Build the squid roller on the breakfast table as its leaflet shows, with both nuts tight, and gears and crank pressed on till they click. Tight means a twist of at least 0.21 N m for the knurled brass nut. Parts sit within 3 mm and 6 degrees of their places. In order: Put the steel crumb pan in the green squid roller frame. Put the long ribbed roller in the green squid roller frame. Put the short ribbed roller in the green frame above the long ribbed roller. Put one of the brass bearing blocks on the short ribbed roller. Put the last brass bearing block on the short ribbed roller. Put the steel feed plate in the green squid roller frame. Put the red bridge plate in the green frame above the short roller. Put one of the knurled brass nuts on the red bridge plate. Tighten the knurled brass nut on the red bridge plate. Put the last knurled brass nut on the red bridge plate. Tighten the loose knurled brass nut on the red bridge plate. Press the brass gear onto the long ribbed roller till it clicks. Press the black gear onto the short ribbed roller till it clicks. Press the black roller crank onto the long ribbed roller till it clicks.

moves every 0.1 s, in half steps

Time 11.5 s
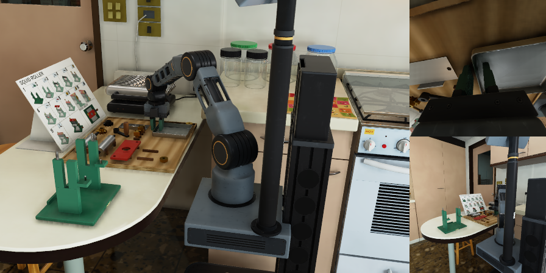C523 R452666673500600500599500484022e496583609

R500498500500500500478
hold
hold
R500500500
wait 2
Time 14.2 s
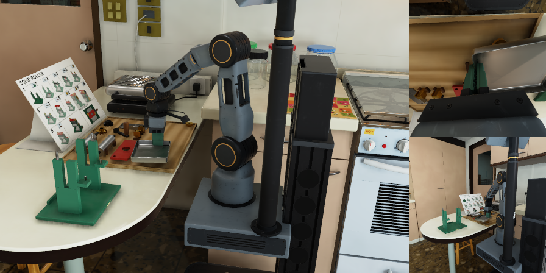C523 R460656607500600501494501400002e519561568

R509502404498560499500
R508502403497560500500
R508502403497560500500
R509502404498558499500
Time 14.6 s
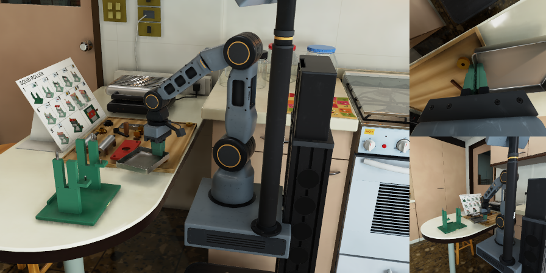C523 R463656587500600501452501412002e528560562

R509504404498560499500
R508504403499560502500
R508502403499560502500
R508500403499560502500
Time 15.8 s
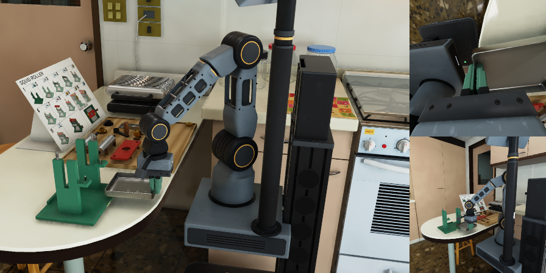C523 R467659530500600500401500512002e527560564

R459510434499510502500
R460510447499502502500
R464508458
R476506475
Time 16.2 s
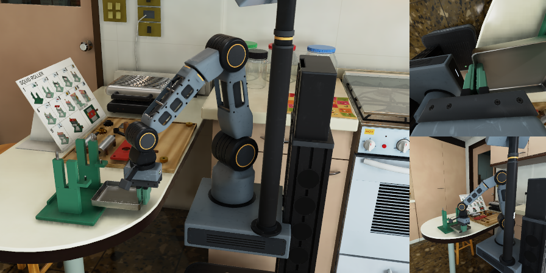C523 R459661518500600500401500516002e516561556

hold
hold
hold
R487506500
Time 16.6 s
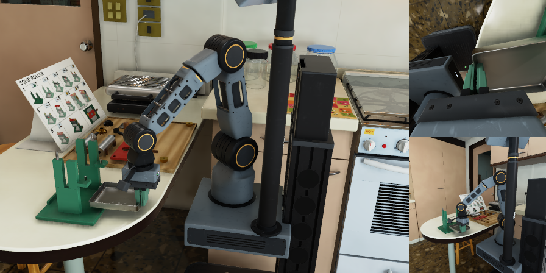C523 R458662517500600500401500516002e515562555

R474512501500500503500
R460512503
R457504507
R453500509
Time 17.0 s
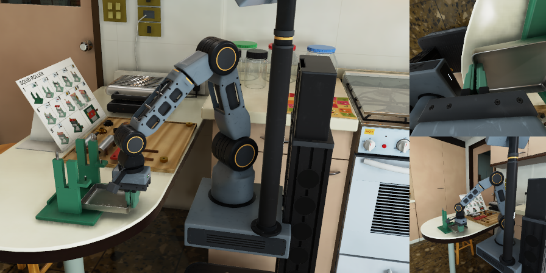C523 R451664517499600500401499516002e509563553

R452500511
R451500508
R451500508
R453500509
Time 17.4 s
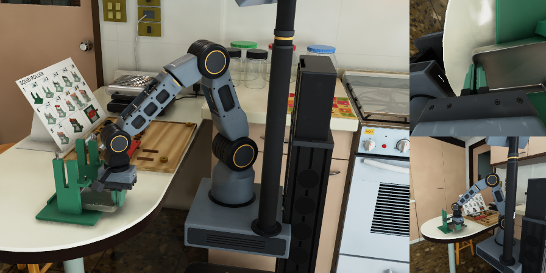C523 R441664519499600500401499516002e503565551

R453500509
R453500509
R454502508
R465504506
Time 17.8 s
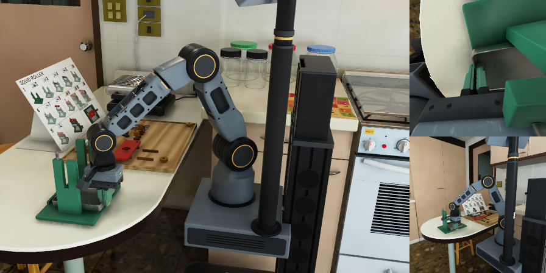C523 R431664521499600500401499516002e496568550

R476506505
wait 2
R500500500
hold
R500500500500500500514
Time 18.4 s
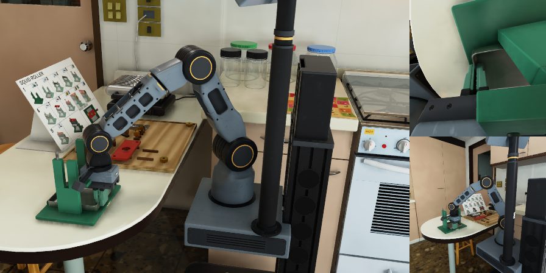C523 R428665521499600501401499516002e493569549

R500500500500500500512
hold
hold
hold
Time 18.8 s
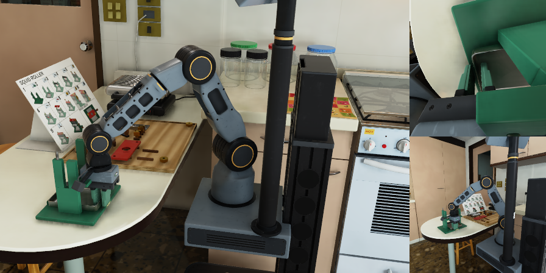C523 R428665521499600501401499516014e493569549

hold
hold
hold
R501480498
R508460499
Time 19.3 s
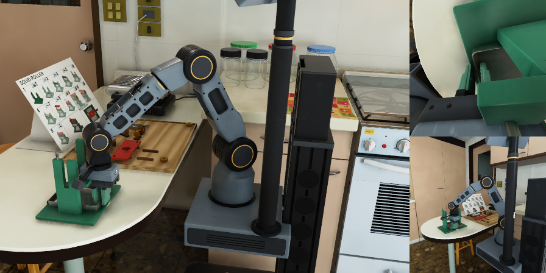C523 R428662521499600501401499516014e494568549

R530446497499498502500
R553448503500492500530
R561454526500474500500
R555464554500454500500
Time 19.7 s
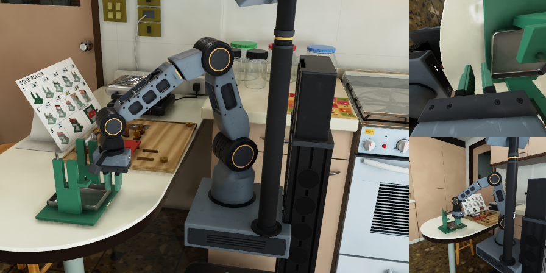C523 R438652525498600500400498503021e506563554

R542472574501444498500
R531480578501442498500
R521486578501440498500
R514488578500438500500
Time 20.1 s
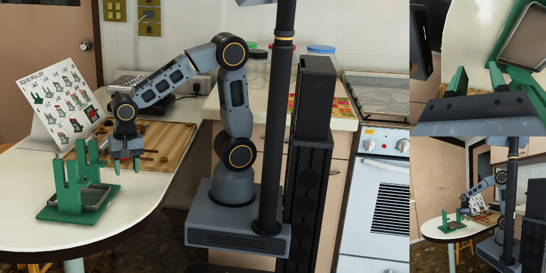C523 R444648541498600500408498462044e517561560

R504492578501438498500
R494494578501440498500
R483498575501440498500
R473502572500440500500
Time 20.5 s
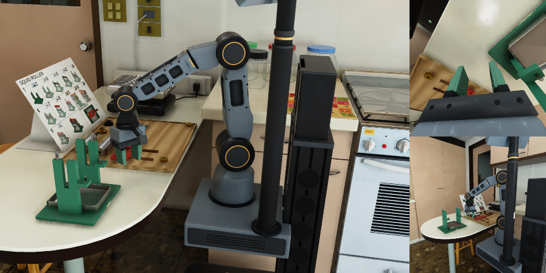C523 R442647556499600499433499426044e520561562

R463506570500440500500
R457508570500440500500
R451508571502438501500
R450508570502440501500
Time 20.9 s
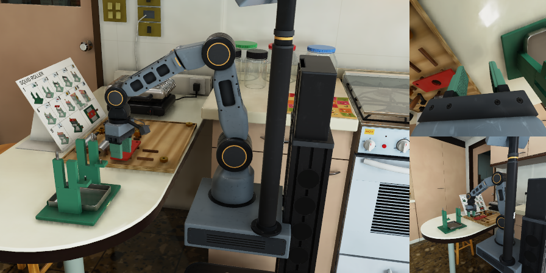C523 R433648571499600499471499404044e511562564

R448508569502440501500
R448510569502440501500
R450510570502440501500
R450510570501440498500
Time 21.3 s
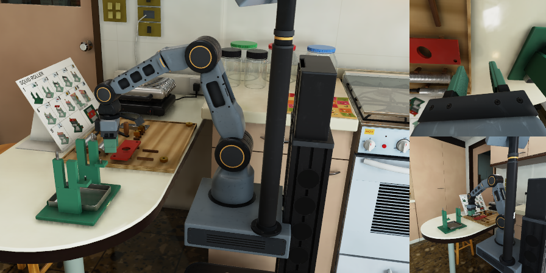C523 R422650585499600499514499401044e500565568

R450510570500440500500
R450510570502440501500
R450508570502440501500
R449510567502440501500
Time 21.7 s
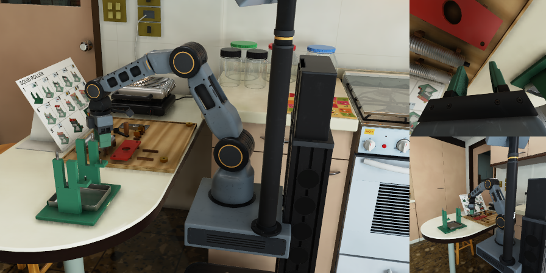C523 R413651597500600499550500413044e488571575

R450510570500438500500
R450510570500440500500
R450510570502440501500
R451510568500440503500
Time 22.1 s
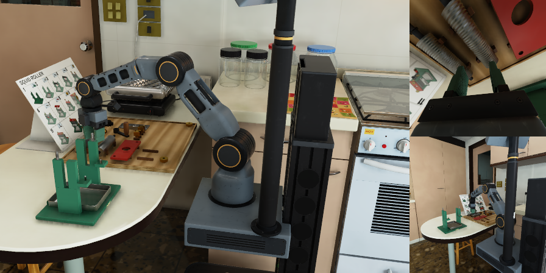C523 R401654613501600500585499447044e478580582

R453508565500442503500
R456508562500446500500
R463508550502456501500
R474506535502470501500
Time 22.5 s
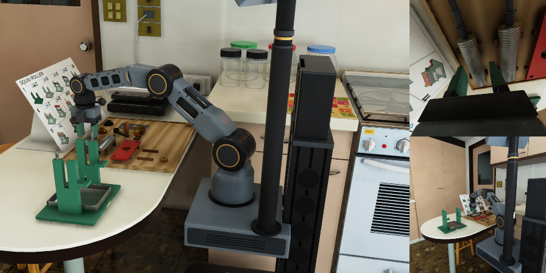C523 R392655625500600500598500480044e469592589

R487502518502484501500
R495500506500494500500
hold
hold
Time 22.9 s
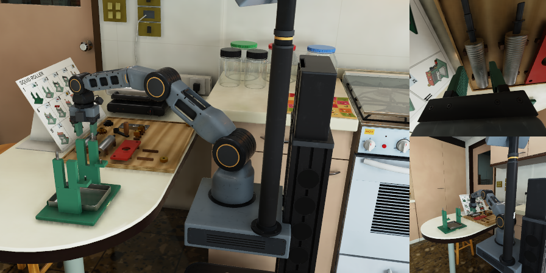C523 R391655626500600500599500485044e467595591

R501514496
R499528494
R499536494
R500534497
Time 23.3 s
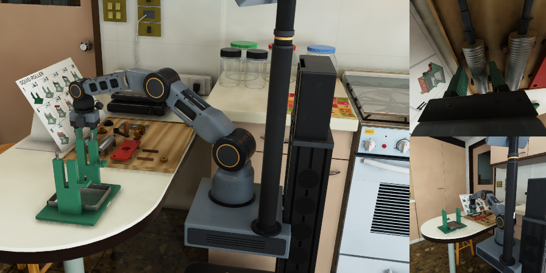C523 R391660625500600500599500485044e467595591

R501530498
R501526498
R500516500
hold
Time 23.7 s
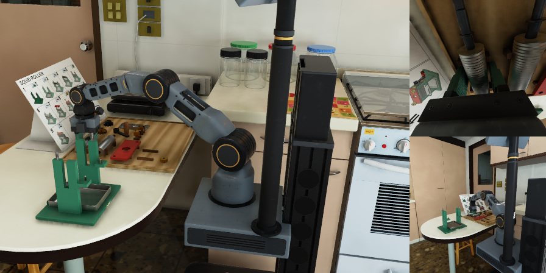C523 R391666625500600500599500485044e466596591

hold
R500498500502502501460
R500498500502502501460
R500500500500500500460
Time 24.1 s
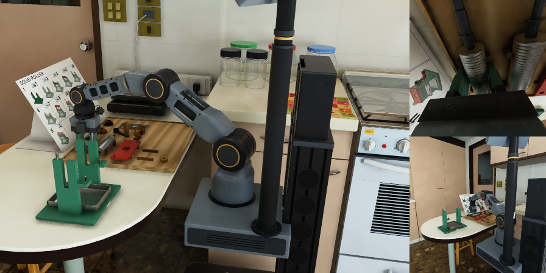C523 R391665625500600501599500484036e466596591

R500500500500500500462
hold
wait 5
R500478500
R501454498
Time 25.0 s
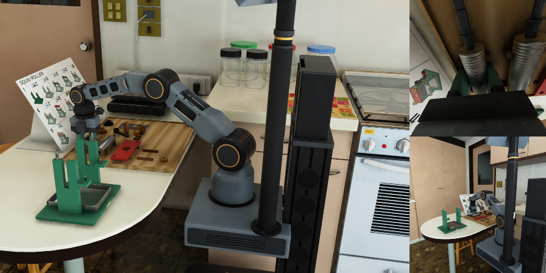C523 R391665625500600501599500484035e466596591

R504424485500500503500
R505406466501500506500
R510408440501500508500
R515420421502500511500
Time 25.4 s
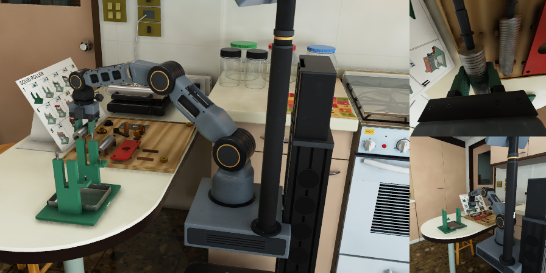C523 R392648619496600501599504484035e472587586

R516430412500500513500
R516430412502500514500
R516432409502500514500
R518436406503500512500
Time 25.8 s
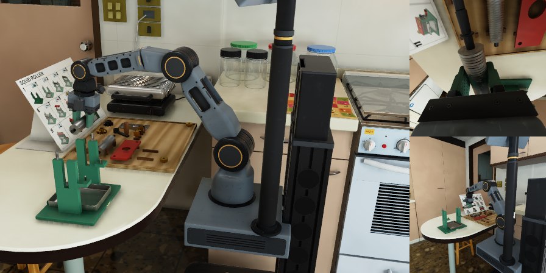C523 R396634600486599503598514484035e484574575

R518440406500500513500
R518444403502500514500
R517448400502500514500
R519454399502500514500
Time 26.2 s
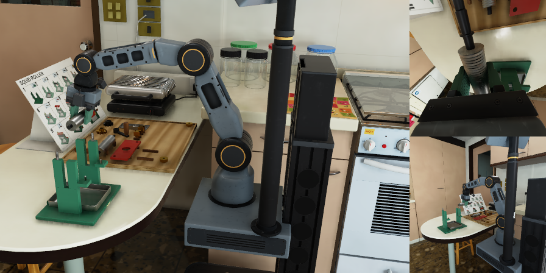C523 R400623580477597505596524484035e495567567

R520458397501500516500
R519462394501500516500
R519466394504500515500
R519472394504500515500
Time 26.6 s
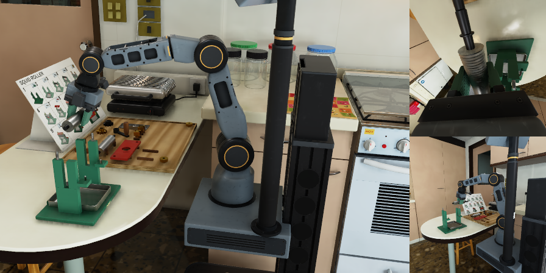C523 R404616558466594507593535485035e506563561

R520476390502500517500
R519484392501500516500
R518504406500500513500
R515524424502500511500
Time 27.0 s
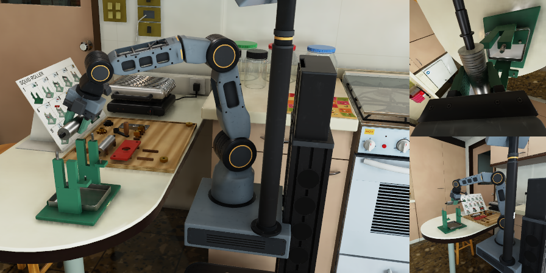C523 R409614536456589508588545485035e511562558

R510538457
R504542485
R500528500
R502506501499500502500
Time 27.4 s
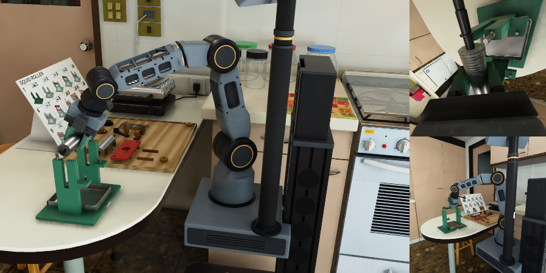C523 R410622530454588508587547485035e510562557

hold
hold
hold
hold
R503506500
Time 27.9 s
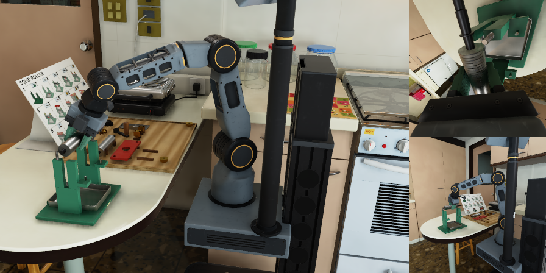C523 R410622530453588508587547485035e511562557

R504514498
R502520497
R501522498499498502500
R502530501
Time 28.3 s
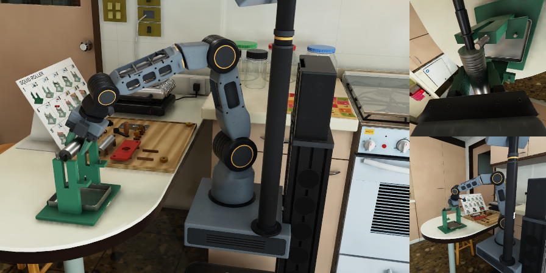C523 R410627530453588508587548485035e510562557

R502534501
R502540501
R502544501
R502542501
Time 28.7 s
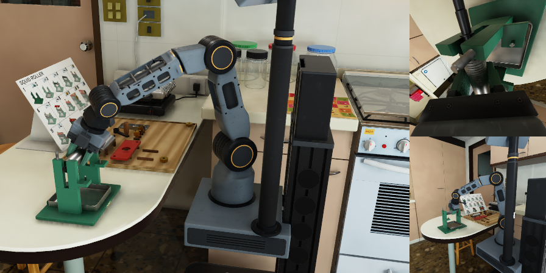C523 R410635530453588508587548486035e508563556

R501542498
R501540498
R502538501
R502526501
